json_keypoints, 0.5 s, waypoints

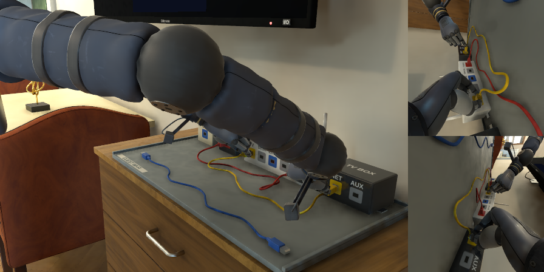R 638 -424 902, 78 -4 -62, 5 100 0, 0, tips 16 38 124, 17 49 125, 7 44 70, -10 41 62, -21 39 56. L 672 -156 900, 72 -4 -70, 0 100 -5, 2, tips 14 -35 124, 16 -58 125, 7 -45 63, -11 -44 55, -22 -42 51. Base. Camera -28 -876 1247, 59 75 -29, 79 -62 0
{"right": {"points": [543.7, -419.3, 976.3, 637.3, -434.4, 902.1, 638.4, -414.4, 902.0], "thumb": [16.0, 38.4, 124.5], "index": [17.0, 49.1, 124.9], "middle": [6.6, 44.1, 70.0], "ring": [-9.9, 40.8, 62.3], "little": [-21.1, 39.4, 56.3]}, "left": {"points": [586.6, -151.6, 984.0, 672.5, -145.4, 899.7, 672.4, -167.0, 900.8], "thumb": [13.7, -35.0, 124.0], "index": [16.3, -58.2, 125.0], "middle": [6.9, -45.0, 62.8], "ring": [-10.7, -43.5, 55.5], "little": [-22.5, -41.9, 50.8]}, "base": [0.0, 0.0, 0.000]}

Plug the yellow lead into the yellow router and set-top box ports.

{"right": {"points": [542.4, -419.0, 974.7, 635.7, -438.8, 900.5, 637.3, -409.5, 900.5], "thumb": [14.9, 28.6, 124.2], "index": [14.8, 65.4, 125.1], "middle": [6.6, 43.1, 74.0], "ring": [-9.8, 40.4, 65.1], "little": [-21.2, 39.4, 58.9]}, "left": {"points": [585.6, -152.0, 983.9, 671.2, -146.6, 899.5, 671.2, -166.6, 900.5], "thumb": [19.6, -65.9, 110.0], "index": [22.0, -27.2, 108.8], "middle": [6.8, -45.0, 62.9], "ring": [-10.8, -43.6, 55.2], "little": [-22.0, -41.9, 51.1]}, "base": [-0.2, 0.0, -0.001]}
